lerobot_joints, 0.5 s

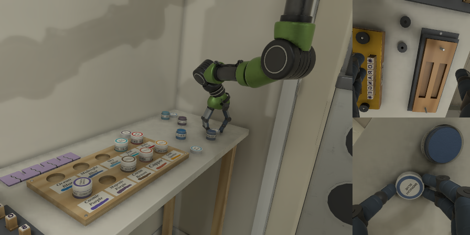R joints 26 -9 90 -38 -92 -74, 320 -410 19, 1 1 -100, 65 76 2, 36, tips 0 -30 146, 12 24 147, -12 23 147. L joints 47 42 33 -28 -110 -47, 409 639 118, -7 -8 -99, -100 -5 7, 126, tips 0 75 145, 12 -74 147, -12 -74 147. Torso joints 787. Base. Camera -63 523 378, 49 -81 -31, -84 -54 8
{"right_j1.pos": 26.4, "right_j2.pos": -8.7, "right_j3.pos": 90.0, "right_j4.pos": -37.6, "right_j5.pos": -91.8, "right_j6.pos": -73.7, "right_grip.pos": 29, "right_thumb_x.pos": 0.0, "right_thumb_y.pos": -30.1, "right_thumb_z.pos": 145.6, "right_index_x.pos": 11.5, "right_index_y.pos": 23.7, "right_index_z.pos": 146.5, "right_middle_x.pos": -11.5, "right_middle_y.pos": 22.7, "right_middle_z.pos": 147.1, "left_j1.pos": 46.8, "left_j2.pos": 42.4, "left_j3.pos": 33.2, "left_j4.pos": -27.9, "left_j5.pos": -110.3, "left_j6.pos": -47.0, "left_grip.pos": 100, "left_thumb_x.pos": 0.0, "left_thumb_y.pos": 75.2, "left_thumb_z.pos": 145.4, "left_index_x.pos": 11.5, "left_index_y.pos": -74.1, "left_index_z.pos": 146.5, "left_middle_x.pos": -11.5, "left_middle_y.pos": -74.1, "left_middle_z.pos": 146.5, "t1.pos": 787.4, "forward.pos": 0.0, "left.pos": 0.0, "turn_left.pos": 0.0}

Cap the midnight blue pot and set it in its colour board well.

{"right_j1.pos": 21.0, "right_j2.pos": -13.7, "right_j3.pos": 106.3, "right_j4.pos": -37.5, "right_j5.pos": -103.9, "right_j6.pos": -76.3, "right_grip.pos": 15, "right_thumb_x.pos": 0.0, "right_thumb_y.pos": -18.1, "right_thumb_z.pos": 142.6, "right_index_x.pos": 11.5, "right_index_y.pos": 15.7, "right_index_z.pos": 144.3, "right_middle_x.pos": -11.5, "right_middle_y.pos": 13.7, "right_middle_z.pos": 144.5, "left_j1.pos": 46.9, "left_j2.pos": 42.4, "left_j3.pos": 33.2, "left_j4.pos": -27.9, "left_j5.pos": -110.3, "left_j6.pos": -47.0, "left_grip.pos": 100, "left_thumb_x.pos": 0.0, "left_thumb_y.pos": 75.2, "left_thumb_z.pos": 145.4, "left_index_x.pos": 11.5, "left_index_y.pos": -74.1, "left_index_z.pos": 146.5, "left_middle_x.pos": -11.5, "left_middle_y.pos": -74.1, "left_middle_z.pos": 146.5, "t1.pos": 787.6, "forward.pos": 0.0, "left.pos": 0.2, "turn_left.pos": 0.0}
